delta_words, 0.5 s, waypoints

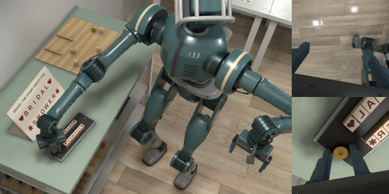R -327 1419 789, -1 100 0, 93 1 36, 34. L 417 1154 625, 0 100 0, -78 0 63, 110. Base. Camera 1456, 4 79 61, 100 -5 0

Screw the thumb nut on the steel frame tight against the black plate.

R right 1 down 1 tipaway 1 ccw 67 tipleft 1 L down 1 tipaway 0 B500500500
